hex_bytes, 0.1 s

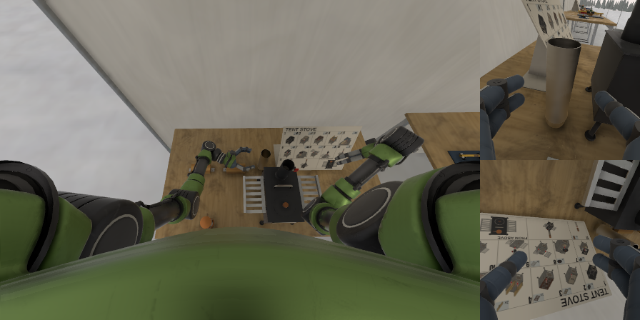R 482 665 302, -38 92 10, -89 -34 -31, 76, tips 0 -47 145, 12 46 147, -12 46 147. L 57 807 368, 96 22 18, 19 0 -98, 81, tips 0 50 145, 12 -49 147, -12 -49 147. Base. Head 0 66. Camera 969, 0 91 41, 100 0 0

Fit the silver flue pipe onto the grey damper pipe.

80080080080080080064A8008008008008008008008008007FE808823800800800593800800800800800800800800800800800800800800
